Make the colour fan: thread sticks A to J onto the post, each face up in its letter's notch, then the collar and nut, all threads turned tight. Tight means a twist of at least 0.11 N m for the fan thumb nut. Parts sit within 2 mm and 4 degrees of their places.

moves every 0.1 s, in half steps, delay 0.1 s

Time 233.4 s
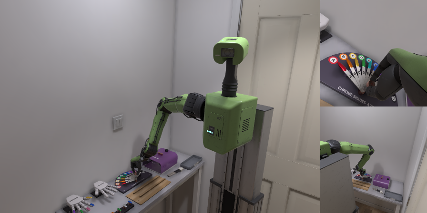C516 R464713592499600501421499561006t516532624i516560625m507545564r490542558e510602604

hold
hold
hold
R500504500
R500506500499498498500
R499508498
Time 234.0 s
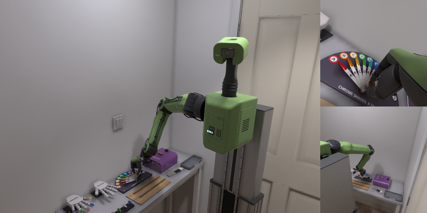C516 R464714592499600500421499561006t516532624i516560625m507545564r490542558e511604605

R499506498500498500500
R500506500
R500504500
R500504500
R500504500
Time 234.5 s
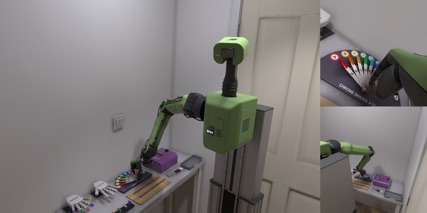C516 R464716592500600500420500560006t516532624i516560625m507545564r490542558e513606605

R500504500
hold
hold
R499500498
hold
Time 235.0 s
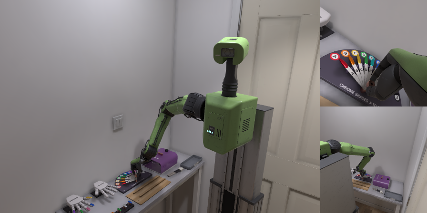C516 R464716592500600500420500560006t515532624i516560625m507545564r490542558e514607604

hold
R500500500500500500500
hold
Rt500503499i500497499m500500501r500500501
Rt500496500i500504500m500500502r500500502
Rt499495500i502505500m500500503r500499503
Rt494497500i506503500m500500503
Rt489502500i510498500r500500502
Rt488506500i511494500m500500502r500500502
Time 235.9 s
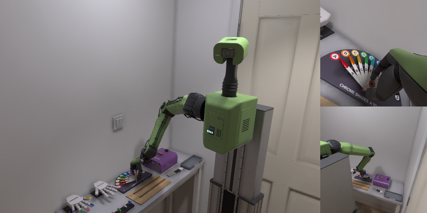C516 R464717592500600500420500560012t513528624i518564625m507545567r490541560e514607604

Rt492507500i507493500
Rt499507500i501493499m500500502
Rt505508499i496492498r500500501
Rt507509499i495492498
Rt507505500i496495499
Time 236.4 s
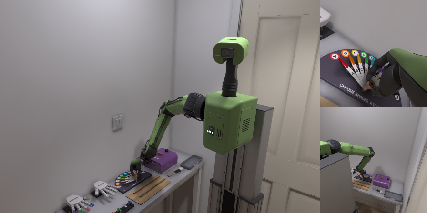C516 R464717592500600500420500561000t504537624i527555624m507544570r490541562e514607604

Rt507504500r500500501
Rt508504499i497496498m500500501
Rt508504499i496496498
Rt509505498i495496497
Rt509505498i495495498
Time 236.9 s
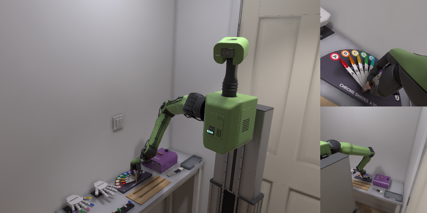C516 R464717592500600500420500560001t507535624i523557625m507544571r490541564e514607604

Rt509507498i495494498
Rt509508498
hold
Rt504499500i499502500
Rt502496499i499505499
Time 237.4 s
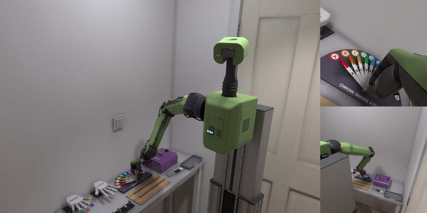C516 R464717592500600500420500561005t514532625i516560625m507544571r490541564e514607604

Rt501495499
Rt497497500i503503500
Rt491500500i509500500
Rt487505500i512496500
Rt488507500i510494500
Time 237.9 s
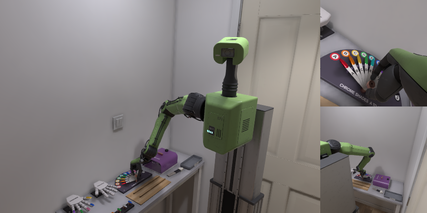C516 R464717592500600500420500560012t512528624i519564625m507545571r490541564e514607604

Rt495507500i504493500
Rt502508499i498492499
Rt507509499i495491498
Rt508506499
hold
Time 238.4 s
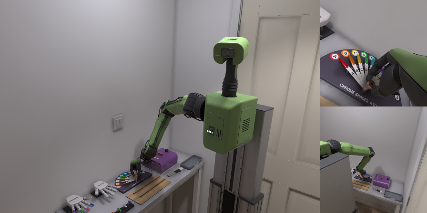C516 R464717592500600500420500561000t504537624i526555625m507545571r490541564e514607604

Rt507504499i496496498
Rt508504499
Rt509504499i495496498
Rt509505498i495495497
Rt510506498i495495498
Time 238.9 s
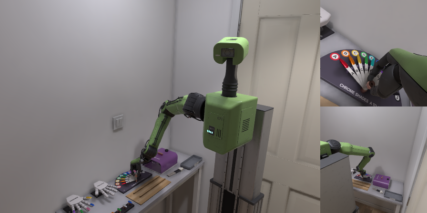C516 R464717592500600500420500560001t507535624i523557625m507545571r490541564e514607604

Rt510507498i496494498
hold
Rt504500500i498501500
Rt503497500i499503500
Rt502496500i499505500
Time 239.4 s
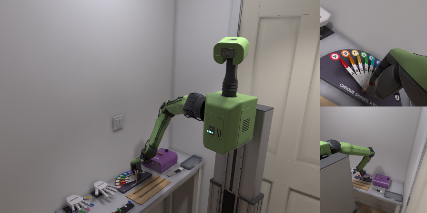C516 R464717592500600500420500560006t515531625i516561625m507545571r490541564e514607604

Rt499497499i501504499
Rt493499500i506502500
Rt488503500i511497500
Rt487506500i512494500
Rt492507500i507493500
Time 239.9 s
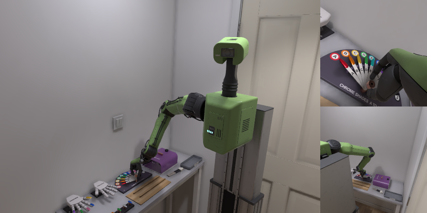C516 R464717592500600500420500560011t509529624i522564625m507545571r490541564e514607604

Rt500508499i501493499
Rt506509499i496491498
Rt508508499i495491498
Rt507505500i496495499
Rt507504499
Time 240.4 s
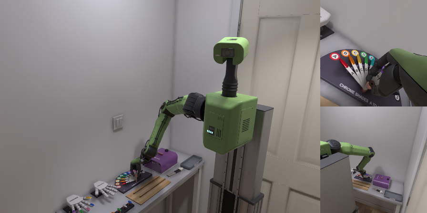C516 R464717592500600500420500561000t505537624i526555625m507545571r490541564e514607604

Rt508504499i496496498
Rt509504498i496496497
Rt510505498i495496497
Rt510506498i495495497
Rt510507498i495494498
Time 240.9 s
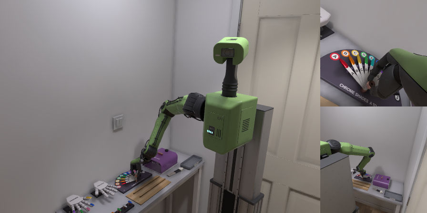C516 R464717592500600500420500560003t509534624i521558625m507545571r490541564e514607604

hold
Rt507509498
Rt503499500i498502500
Rt503496500i499505500
Rt501496500
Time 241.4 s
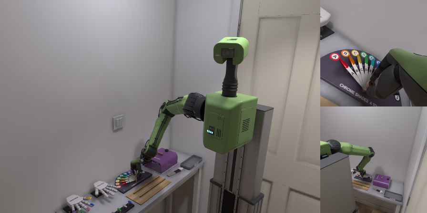C516 R464717592500600500420500560007t515531625i516561625m507545571r490541564e514607604

Rt496497500i504503500
Rt489501500i509499500
Rt486505500i512495500
Rt490507499i510493499
Rt497508499i503493499
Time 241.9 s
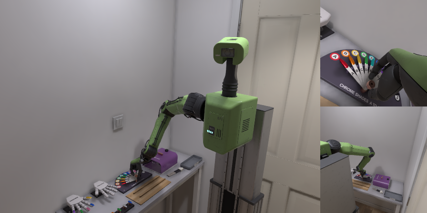C516 R464717592500600500420500560007t504531625i527561625m507545571r490541564e514607604

Rt504508499i497492498
Rt507509499i495491498
Rt508505500i496494499
Ri497495499
Rt507504499i496496498
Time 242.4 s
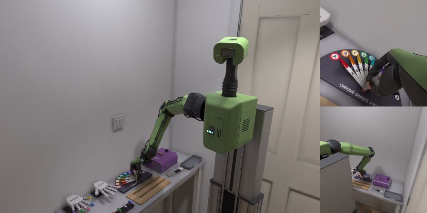C516 R464717592500600500420500561000t505537624i526555625m507545571r490541564e514607604

Rt508504499i496496498
Rt509504498i495496497
Rt510505498i495495497
Rt510506498i495495498
Rt509508498i496494498
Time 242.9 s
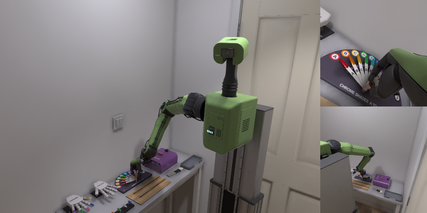C516 R464717592500600500420500560003t509533624i521558625m507545571r490541564e514607604

Rt508508498
Rt504500500i498501500
Rt503497500i499504500
Rt502496500i500505500
Rt498497500i502504500
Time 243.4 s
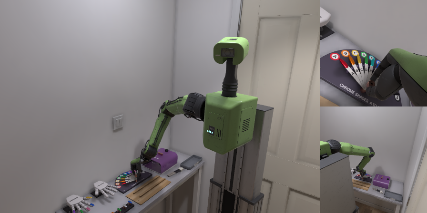C516 R464717592500600500420500560007t516531625i515561625m507545571r490541564e514607604

Rt491499500i507501500
Rt487503500i512496500
Rt488506500i512494500
Rt494507499i506493499
Rt501508499i499492499
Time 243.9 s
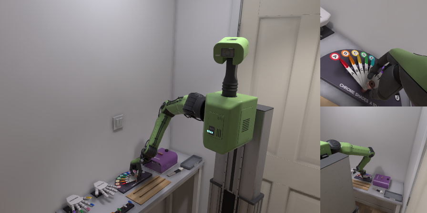C516 R464717592500600500420500560007t504531625i528561625m507545571r490541564e514607604

Rt506509499i495491498
Rt507508499i495492498
Rt507505500i496495499
Rt507504499i496496498
Rt508504499i496496498
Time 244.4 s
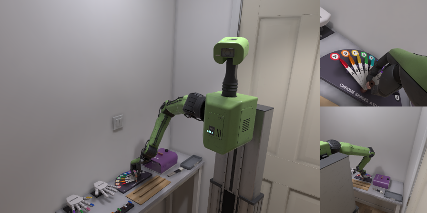C516 R464717592500600500420500561000t505537624i526555625m507545571r490541564e514607604

Rt509504498i496496497
Rt509505498i495495497
Rt510506498i495495498
Rt510507498i496494498
hold
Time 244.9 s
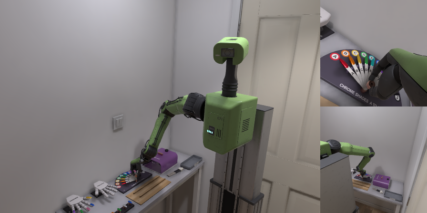C516 R464717592500600500420500560004t510533624i519559625m507545571r490541564e514607604

Rt507509498
Rt503498500i498503500
Rt502495500i498505500
Rt500496500i500505500
Rt494498500i505502500
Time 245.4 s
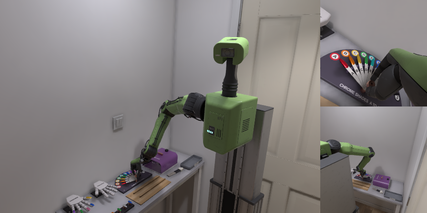C516 R464717592500600500420500560010t516529624i515563625m507545571r490541564e514607604

Rt489502500i511498500
Rt487506500i512495500
Rt491507500i508493500
Rt498508499i502493499
Rt505509499i497492498
